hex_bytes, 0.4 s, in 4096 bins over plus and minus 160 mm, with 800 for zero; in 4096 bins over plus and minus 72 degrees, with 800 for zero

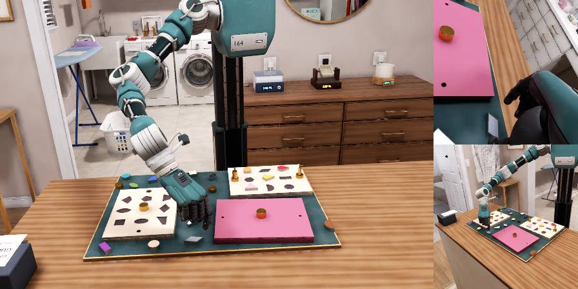R -79 542 801, 1 100 1, 81 0 -58, 34, tips 15 13 124, 15 80 125, 6 44 74, -10 40 66, -21 39 60. Base. Camera 1495, -2 39 92, 100 4 0

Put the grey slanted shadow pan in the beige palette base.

7B78068EB8077FD837A41800800800800800800800800800800800800800800800800800800
